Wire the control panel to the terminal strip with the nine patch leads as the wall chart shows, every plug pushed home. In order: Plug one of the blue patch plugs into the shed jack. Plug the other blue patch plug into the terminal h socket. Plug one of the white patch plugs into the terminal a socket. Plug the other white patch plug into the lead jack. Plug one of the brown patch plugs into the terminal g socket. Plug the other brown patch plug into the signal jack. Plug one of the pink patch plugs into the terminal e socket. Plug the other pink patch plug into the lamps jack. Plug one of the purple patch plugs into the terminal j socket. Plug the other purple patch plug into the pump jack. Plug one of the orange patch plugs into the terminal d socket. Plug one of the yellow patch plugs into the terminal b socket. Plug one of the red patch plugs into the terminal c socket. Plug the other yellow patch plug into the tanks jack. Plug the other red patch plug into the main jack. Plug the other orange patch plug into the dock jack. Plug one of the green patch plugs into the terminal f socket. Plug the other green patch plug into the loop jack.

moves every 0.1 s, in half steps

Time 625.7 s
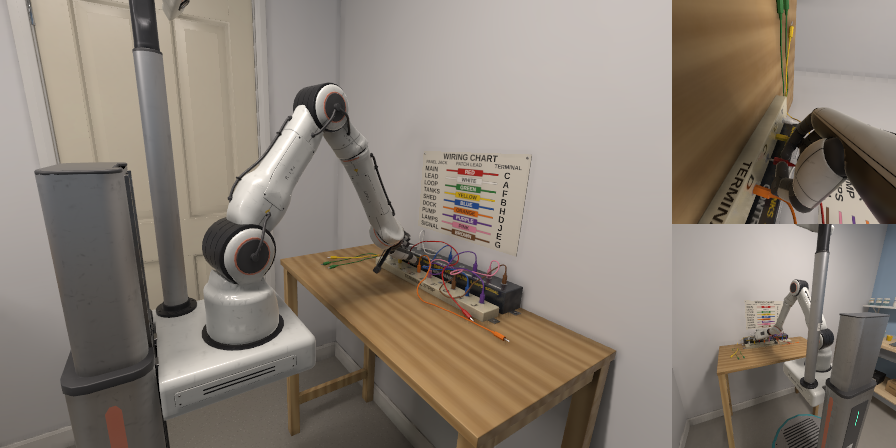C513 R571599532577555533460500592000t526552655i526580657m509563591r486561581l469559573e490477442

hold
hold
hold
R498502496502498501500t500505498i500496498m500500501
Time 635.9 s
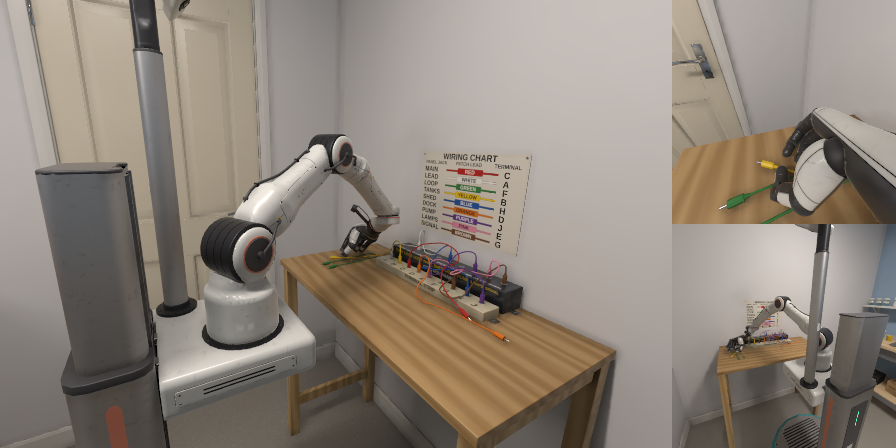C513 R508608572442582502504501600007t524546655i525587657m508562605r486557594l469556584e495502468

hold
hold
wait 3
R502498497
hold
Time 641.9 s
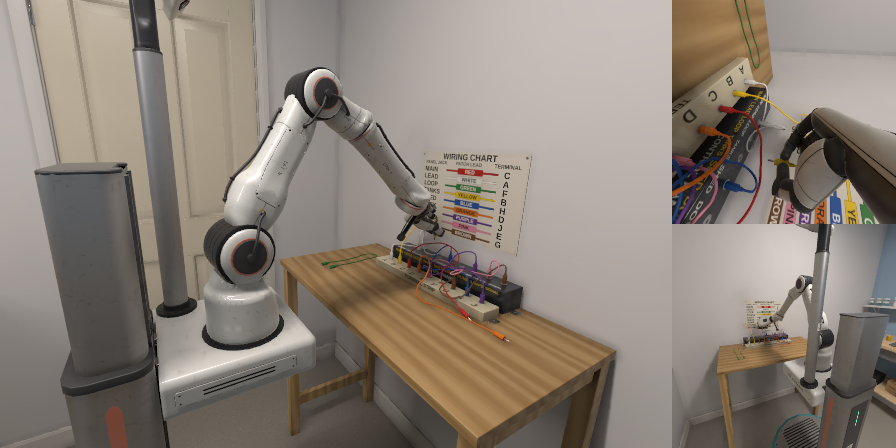C513 R592574529579555528467498594000t524552655i527578657m509564589r486561579l469560572e488473434

R531556514498500496500
R515542509
R505528503
hold
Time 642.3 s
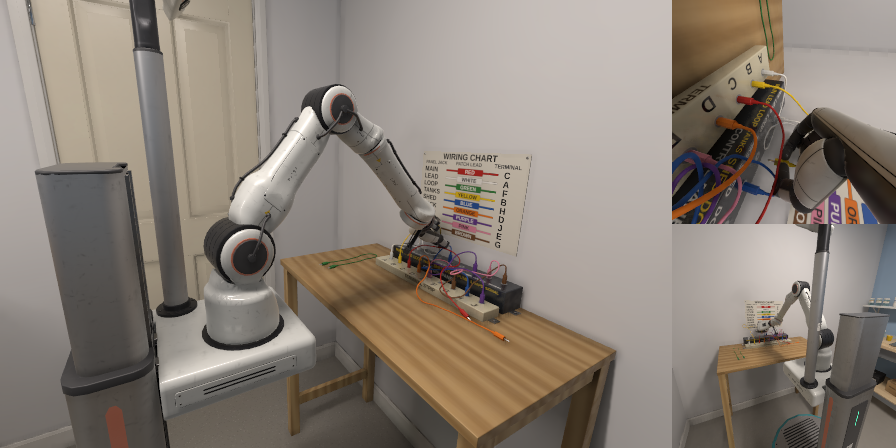C513 R597584532579554528467500594000t524552655i527578657m509564589r486561579l469560572e495478439

R498502499t500506497i500494497
Rt500504498i500496498
Rm500500501r500500501
Rl500499501
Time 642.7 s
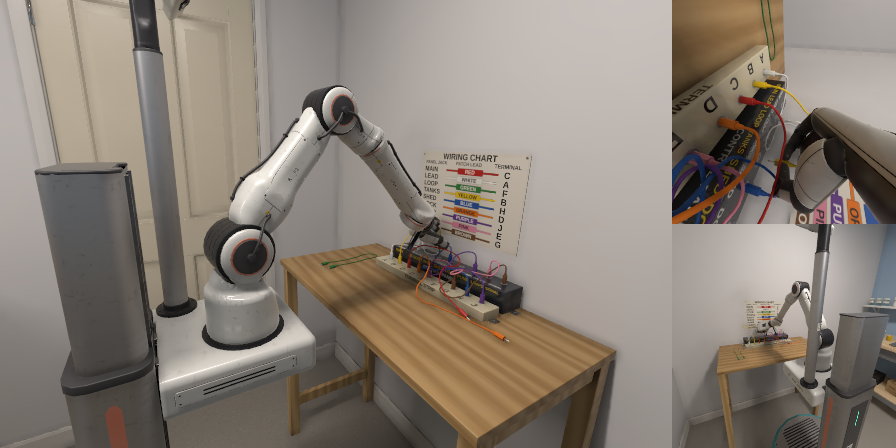C513 R597584532579554528467500594000t524551655i526578657m509564589r486561580l469560572e495479439

Rm500500502
R500504500
R501510503
R501516503
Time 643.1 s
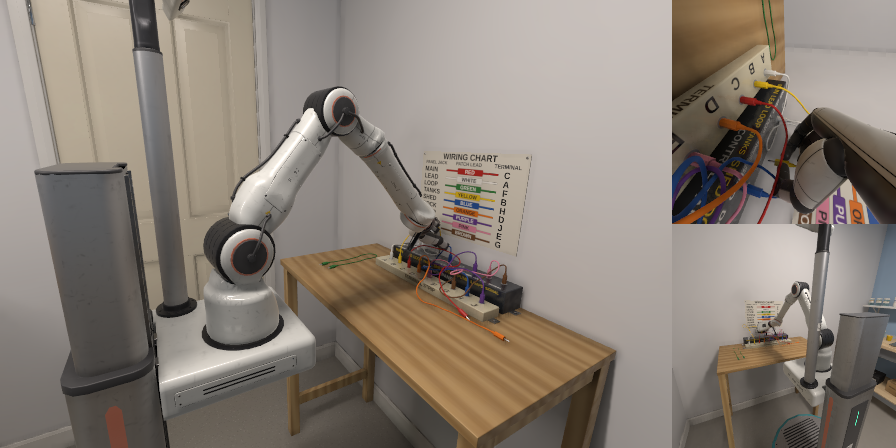C513 R597586532579554528467500594000t524551655i526578657m509564591r486561580l469559573e496479439

R499518502
R498516499
R498510496
R498506496
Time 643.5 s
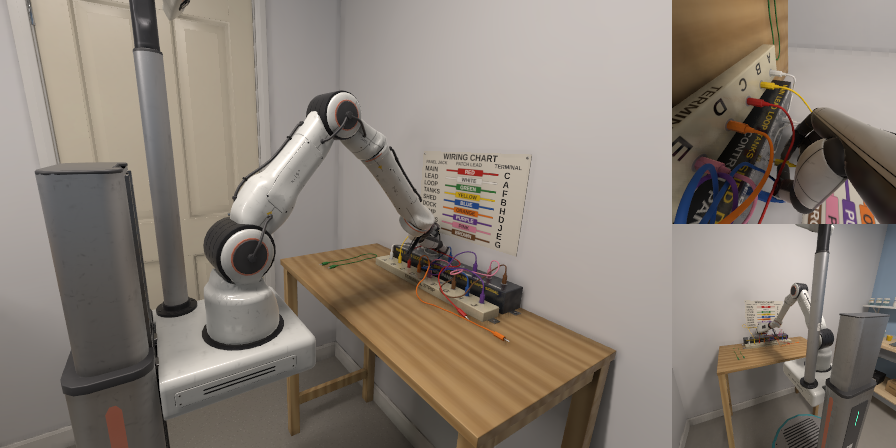C513 R597589533579554528467500594000t524551655i526578657m509564591r486561581l469559573e497481441

R499506497
R499504497
R499502497
Rr499499501l501500501
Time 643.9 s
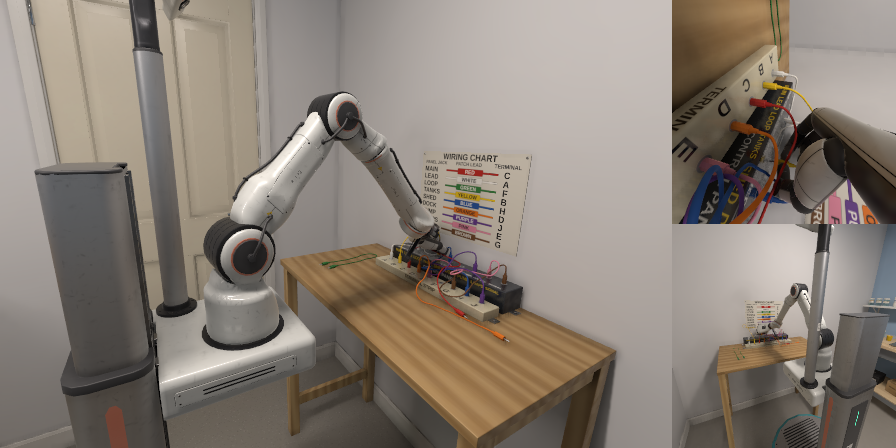C513 R597590533579554528467500594000t523551655i526578657m509564591r486561581l469559573e498481441

Rt502506498i501495498r499500500l501500500
Ri501494497m500500499
R499500497502500501500t502509496i502491496
R500502496503500502500t502513494i502488493r500500499
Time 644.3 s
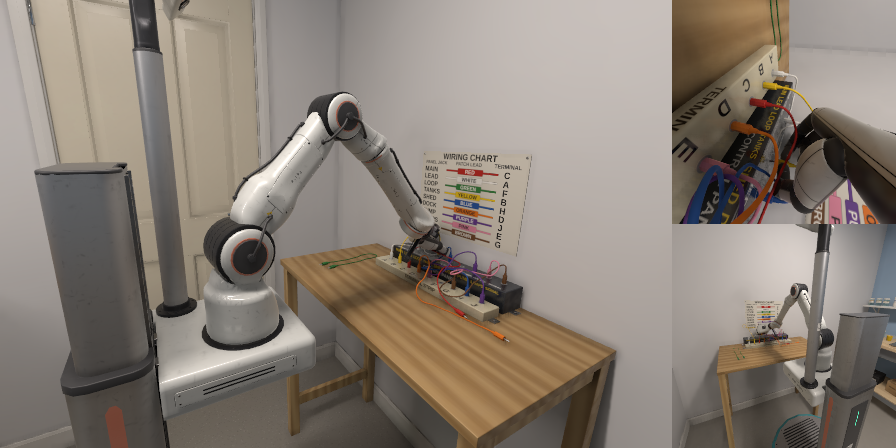C513 R597590533579554528467500594000t524552655i526578657m509564590r485561581l469559573e498482441

R500506493505500503500t502514493i502487492l500501499
R500510493505500503500m500500499r500501499
R500512496r500501499
R502512497
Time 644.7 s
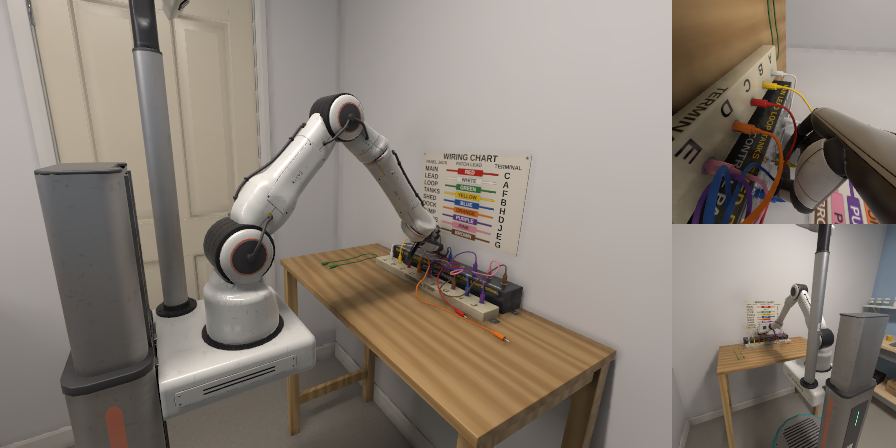C513 R598591532578555530467496594000t523552654i526578657m509564589r486561580l468560572e499482441

R499508497
R496508495
R496508495
R498508496
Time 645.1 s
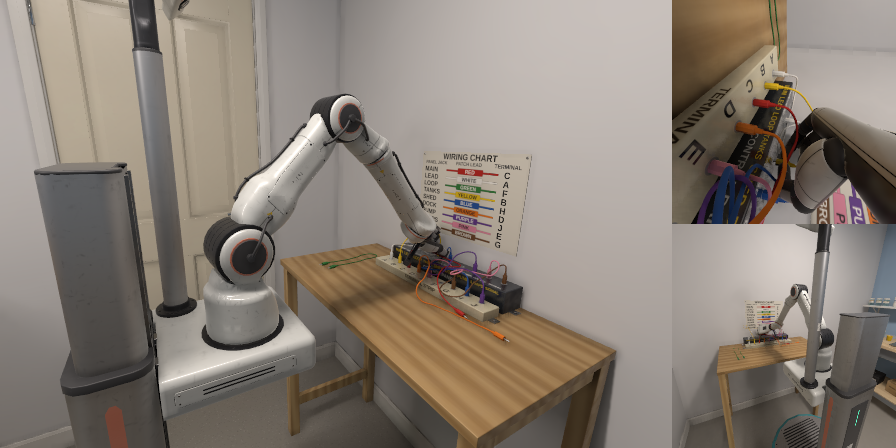C513 R597592532578554530467496594000t522552654i526578657m509564589r486561580l468560572e499483441

hold
hold
R499502497496500500500t504516492i503484491
R500498500494500499500t504519491i504481489
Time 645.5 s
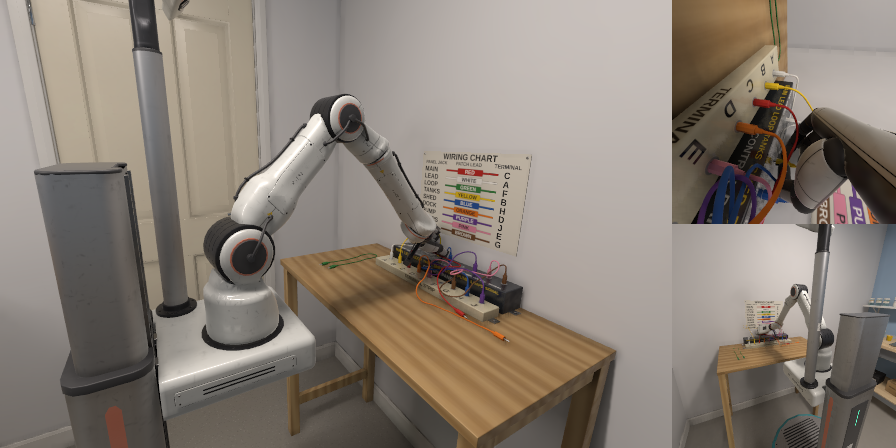C513 R598592532578555529467497594000t523552654i526578657m509564589r486561580l468560572e499483441

R500498500496500500500t504514493i503487492m500500503r500499502l501499502
R498498499498500499500t502505498i501497497m500499506r500498504l502497507
Rt501498500i499505499m500498513r500497512l502495508
Rt501497500i498506500m500499507r500497510l501498508
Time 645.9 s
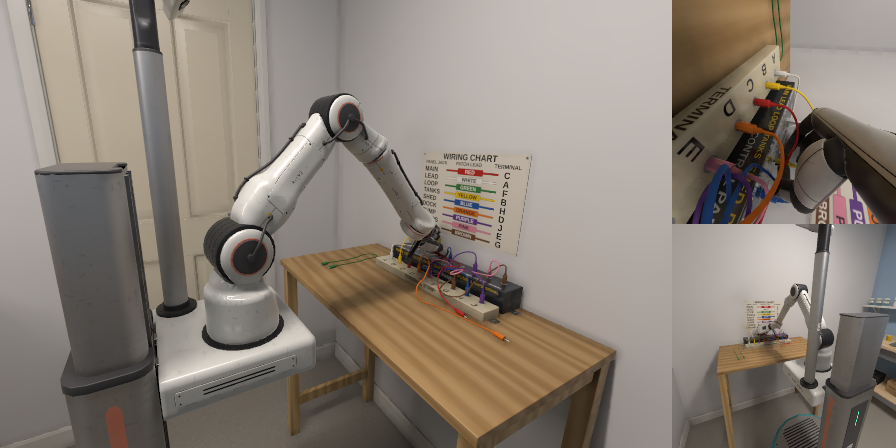C513 R598592532579555528467500594000t523552654i526580656m509562596r486559586l470556579e498482441

Rt502496501i499506501l500500505
Ri500502501m500500503r500500503l500500502
R501494498m500500503r500500502l500500502
R501486498i500499500m500500503
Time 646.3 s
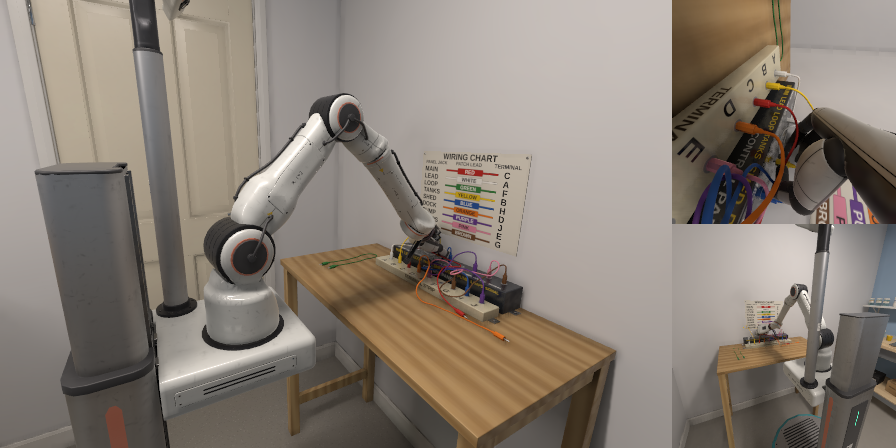C513 R598592532579555528467500594004t525548655i526585657m509562602r486557593l469555584e498482441

R504472498m500500503
R505464496
R504474498t499500500
R501490498
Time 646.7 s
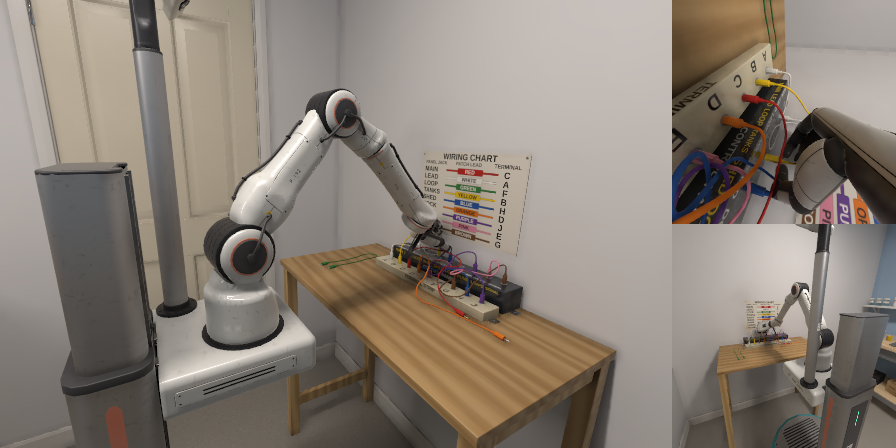C513 R599586532579555528467500594003t525548655i525585657m509562605r486557594l469555585e497480439

hold
Rt499503500i500497500
Rt500505500i501495500
Rt500505500i501494500
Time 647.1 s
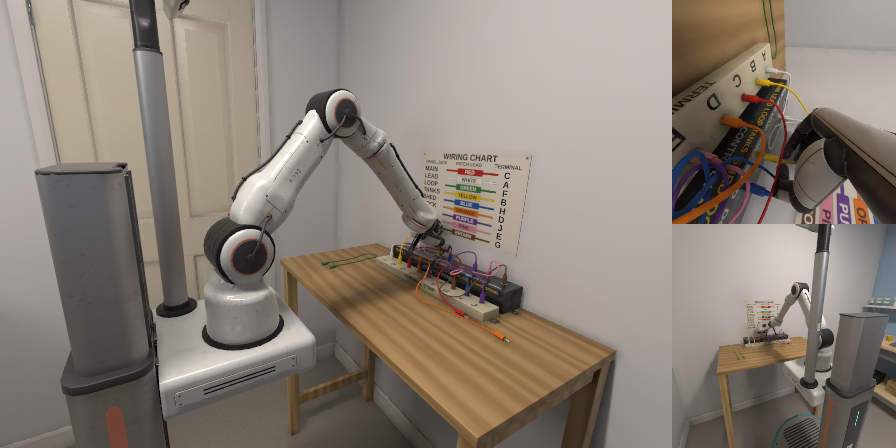C513 R599586532579555528467500594000t524551655i526582657m509562605r486557594l469555585e497480440

Rt500504500i501494500
Rt499503500i500494500
Rt500504499i500499499
Rt501504497i501495497
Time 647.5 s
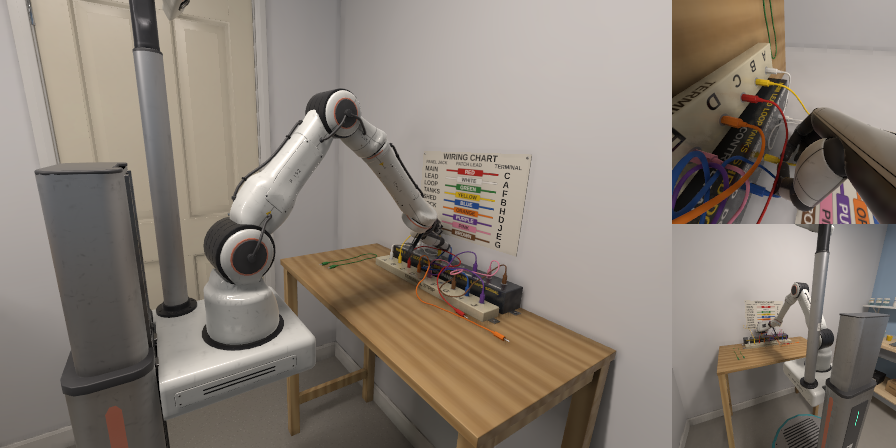C513 R599586532579555528467500594000t524554655i526577658m509562605r486557594l469555585e497480440

Rt502513493i503487492m500500497r500500496l501501497
Rt503519489i504479488m500499495l501501496
Rt503521488i504479486r500500496
Ri503480487m500500495r500500496l501501496
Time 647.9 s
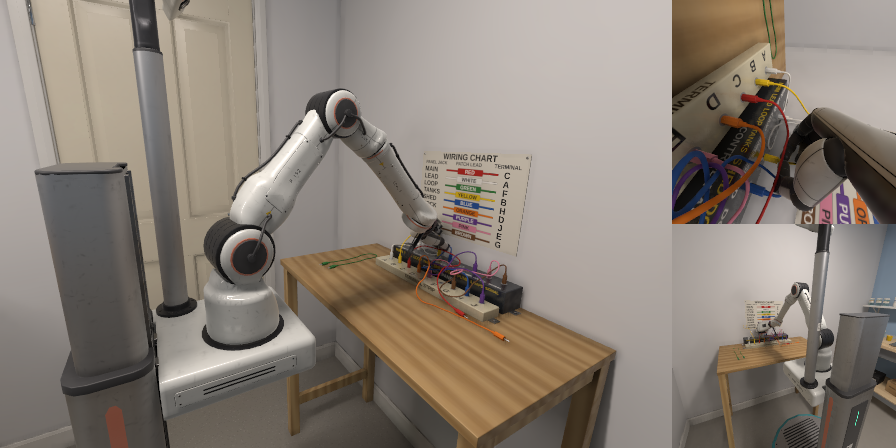C513 R599586532579555528467500594000t525556654i527575656m509561601r486557590l470556581e497480439

Rt502517491i503483490m500500495r500500496
R499500497t502513494i503487493m500500496r500501496l501501497
R499506497t501509496i501491495m500500496r500501496l500501497
R498514496t501510495i499489494m500500496r500501496l500501497
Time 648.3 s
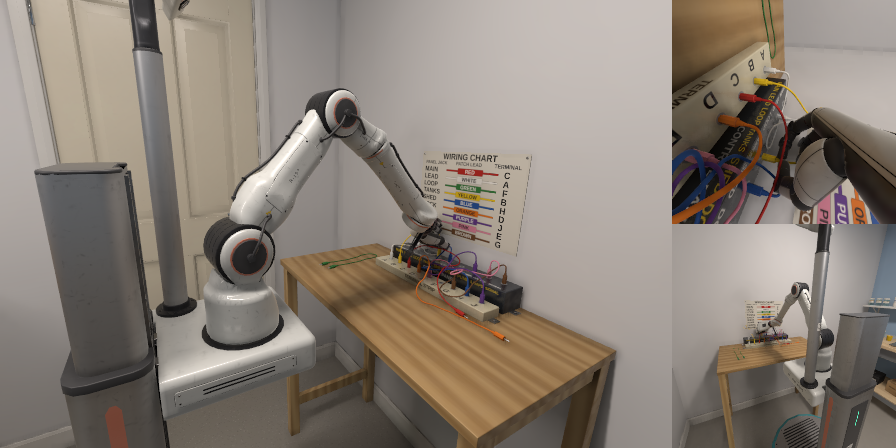C513 R599586533579554528467499594000t525556654i532575657m509561595r486558585l470558577e497480440

R495522492t501512494i497487492m500500496r500501496l500501497
R495520492t504514493i502485491m500501497r499501497l500501497
R497522493t505516492i503483489m500502498r499502498
R499522497t506518491i504481488m500502498r499502498
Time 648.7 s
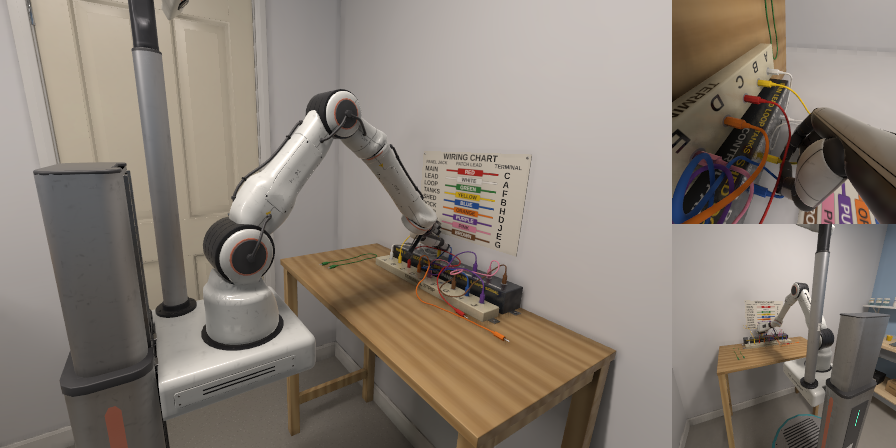C513 R598588532579554528467500594000t521557653i526575657m509562590r486559581l469559573e497481440

R503518499t506520490i504479487
R504518498m500501499r500502499
R502520497
R499520495i504480487
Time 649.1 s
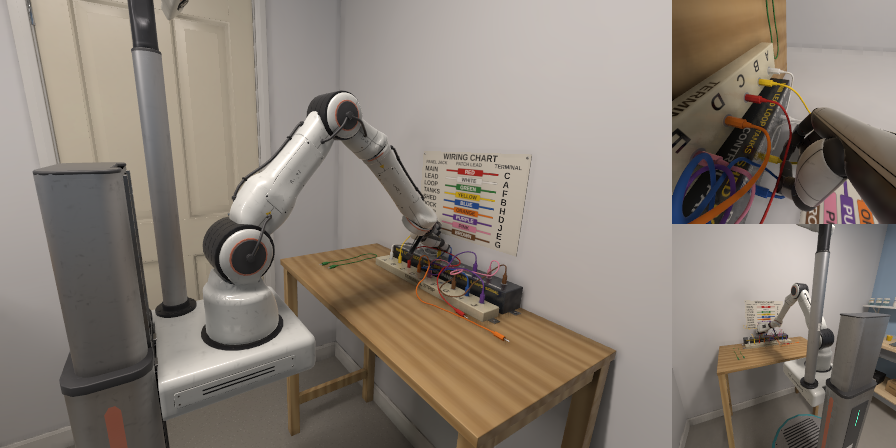C513 R599588532579554528467499594000t521557653i527575656m509564589r486561580l469559572e498481440

hold
hold
hold
R499508497t507517491i504482489m500500501r500499501l500500501
R499500497500500500500t505510496i502491494m500500503r500500504l502497503
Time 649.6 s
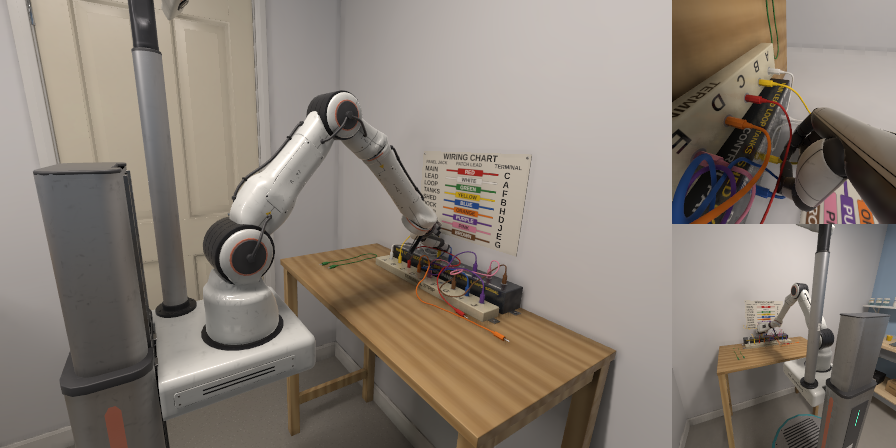C513 R599588532579555528467500594000t521557653i527575656m509564589r486561580l469559573e498481440

R499500497t504496500i499506499m500498509r500495508l502496508
Rt504491501i499510500m499498514r500498507l501497510
Rt504490502i499510501
Rt502492502i499506501m500500507r500500503
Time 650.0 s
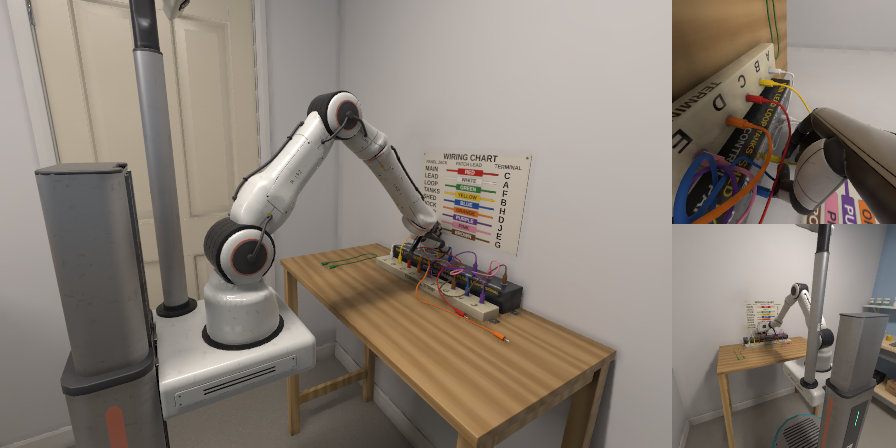C513 R599588532579555528467500594002t525550654i526584656m509562603r486558588l470555583e498481440

Ri500501500m500500503r500500503l500500502
R499496497r500500503
R498496496i500499500r500500503
R492494493t499500500
